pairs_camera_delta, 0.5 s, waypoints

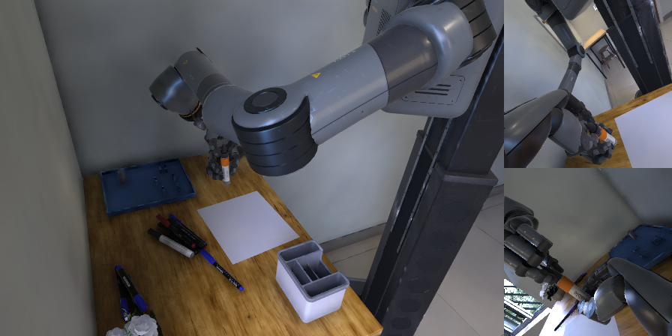R -71 11 936, 16 64 -76, -99 9 -13, 12, tips 17 31 123, 25 59 125, 6 60 124, -14 43 56. L -73 -50 881, 1 76 65, -74 45 -51, 6, tips 17 -30 123, 25 -60 125, 6 -44 69, -13 -41 61. Base. Camera 625, 5 -83 -56

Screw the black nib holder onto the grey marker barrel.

R: position x=+0 y=+0 z=+0 rotation rx=+0.0 ry=-0.1 rz=+0.0 grip=-12 thumb thumb_x=+2 thumb_y=+17 thumb_z=-6 index index_x=+0 index_y=-10 index_z=-3 middle middle_x=+0 middle_y=-6 middle_z=-2 ring ring_x=+0 ring_y=+0 ring_z=+0 | L: position x=+1 y=-1 z=+0 rotation rx=-0.1 ry=+16.1 rz=+13.6 grip=-6 thumb thumb_x=+1 thumb_y=-5 thumb_z=-1 index index_x=-1 index_y=+5 index_z=-1 middle middle_x=+0 middle_y=+0 middle_z=+0 ring ring_x=+0 ring_y=+0 ring_z=+0 | base forward=+0 left=+0 turn_left=+0.0
